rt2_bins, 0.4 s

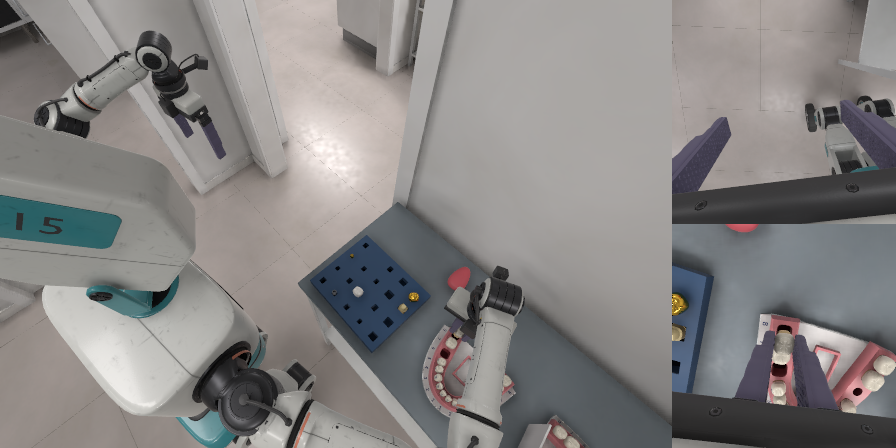R 440 -474 937, -1 1 -100, -2 -100 0, 22. L 400 330 1145, 0 0 -100, 0 -100 0, 128. Base. Camera 131 -388 1786, 37 35 -86, 62 -78 -5

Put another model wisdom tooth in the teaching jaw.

0 128 128 108 128 128 128 222 128 128 128 128 128 128 0 128 128 128
